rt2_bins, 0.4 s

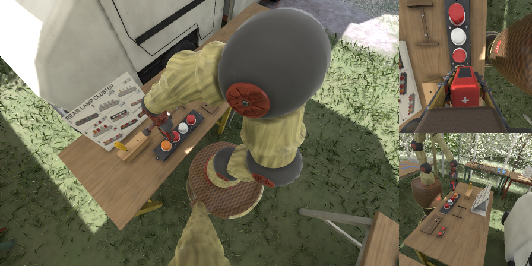R 350 113 199, 1 0 -100, -97 -23 -1, 41. Base. Camera 19 157 897, 31 -24 -92, -60 -80 0

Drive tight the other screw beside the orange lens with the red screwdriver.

0 124 127 123 128 129 127 193 128 128 128
